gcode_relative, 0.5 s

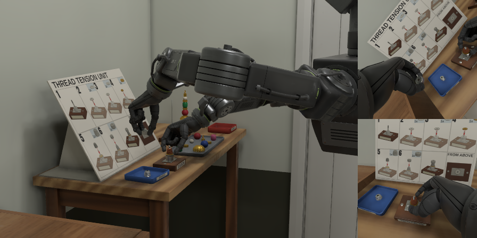R 544 129 52, -2 63 -78, 100 4 0, 16, tips 13 19 104, 12 60 105, 5 37 62, -8 33 56, -18 33 50. L 508 297 138, 0 0 -100, -100 2 0, 13, tips 12 -28 104, 20 -54 105, 5 -53 104, -8 -36 47, -18 -35 43. Base. Camera -281 1354 409, 54 -83 -18, -84 -54 0

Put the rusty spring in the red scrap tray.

T1 G91 G1 X0.0 Y0.0 Z0.0 A0.0 B0.0 C0.0 S8.1
T1 M100 (thumb) 0.5 6.1 -0.1
T1 M100 (index) 0.2 -6.9 0.1
T2 G91 G1 X0.0 Y0.0 Z0.0 A0.0 B0.0 C0.0 S0.0
